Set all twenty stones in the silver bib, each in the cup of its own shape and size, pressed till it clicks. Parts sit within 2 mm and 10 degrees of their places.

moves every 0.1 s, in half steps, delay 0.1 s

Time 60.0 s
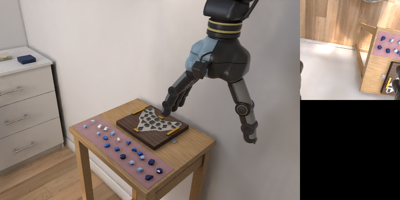C529 R532569358499600500421500561152t500408676i530590678m500590678r470590678e457434299

hold
Ri500503499r500503499
Ri500513494r500513494
Ri500520490r500520490
Ri500528483r500528483
Ri500522485r500522485
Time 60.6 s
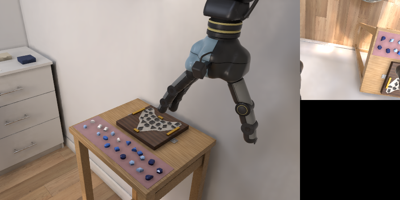C529 R532569358499600500421500561152t500408676i530606671m500590678r470606671e457434299

Ri500512491r500512491
Ri500506495r500506495
Ri500503497r500503497
hold
R499500502t500504500i500502498m500497500r500502498
R495500504t500507500m500493500
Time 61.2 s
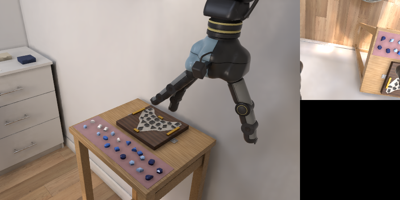C529 R532569358499600500421500561152t500407676i530622660m500590678r470622660e457434299

R484502515500502500500t500510500m500490500
R468506529t500510500m500490500
R449508544500504500500t500510499m500490499
R433510559500506500500t500508499m500490499
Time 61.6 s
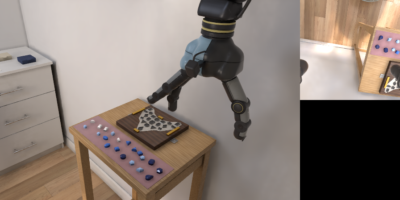C529 R529570361500600500421500562139t500417676i530622660m500579679r470622660e456434301

R423512569500506500500t500507499m500490499
R418514576500506500500t500506500m500495500
R417514577500506500500t500507500m500494500
R415514576500506500500t500508500m500495500
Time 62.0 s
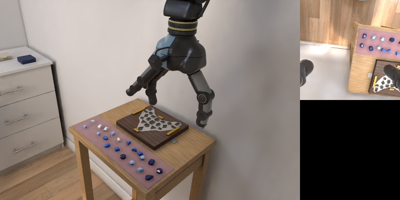C529 R511573377500600500425500566117t500427676i530622660m500568678r470622660e451433309

R415514576502506501500t500500501m500493501
R415514576502506501500t500510501i500499500m500477500r500499500
R413514575502506501500t500499500i500503497m500499500r500503497
R415512576502506501500t500503499m500505499
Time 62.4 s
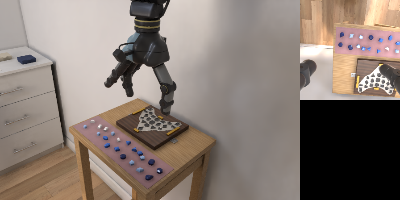C529 R495576391500600500428500569103t500431677i530621660m500558678r470621660e449433315

R416512575500506500500t500502499i500505496m500510500r500505496
R420514573500506500500t500502499i500505496m500505500r500505496
R431512561502504501500i500505496m500502500r500505496
R447508547502504501500i500502498r500502498
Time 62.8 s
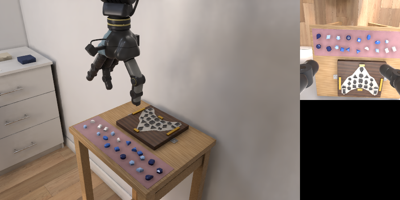C529 R477579407500600499431501573103t500435676i530623659m500562678r470623659e447435324

R464504531
R482504517
R494502505
R499500502
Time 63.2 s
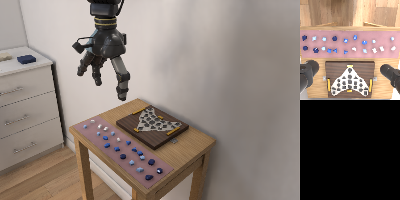C529 R469580415500600499433501574104t500435676i530624657m500563678r470624657e446436329

hold
hold
Rt500501500
R501502498t500504500m500496500
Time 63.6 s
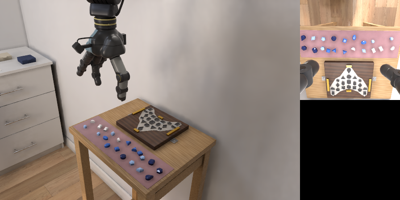C529 R469580415500600500432500574104t500435676i530624657m500563678r470624657e446436329

R501506498t500508500m500493500
R504516495500502500500t500510500m500490500
R507524490500504500500t500510500m500489500
R515532484500506500500m500488497
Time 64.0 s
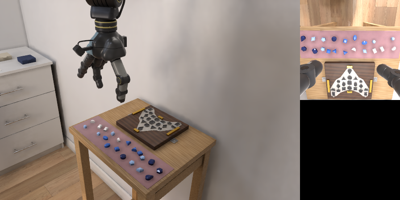C529 R470582414500600500433500574089t500443676i530625657m500555678r470625657e446437330

R521536478501508498500t500505500m500488492
R525540474501510498500t500505500m500488488
R525540474500510500500t500508494m500490485
R525538474500510500500t500510489m500490489
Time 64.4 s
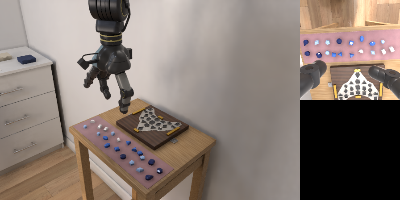C529 R474590409500600500438500578066t500449675i530625657m500539668r470625657e449439331

R526538472500512500500t500511485m500490495
R524538471500512500500t500511487m500490499
R523540472500510500500t500509492m500489500
R526538475501510498500t500507496m500495500
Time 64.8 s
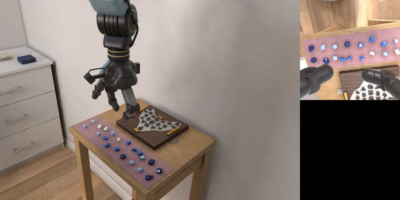C529 R479599404500600500445500583039t500464660i530625657m500527660r470625657e454441333

R525538474501510498500t500505499m500495500
R524538471500510500500t500504500m500497500
R525540474500510500500t500504501
R525540474500510500500t500506501
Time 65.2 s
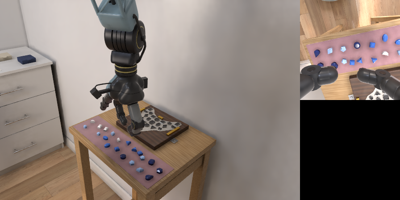C529 R485607398500600500451500587027t500470657i530625657m500521660r470625657e458444334

R525538474500510500500t500506501
R526536472501510498500t500505500
R526538472501510498500t500501500
R525540474500510500500t500501499i500498501m500495498r500498501
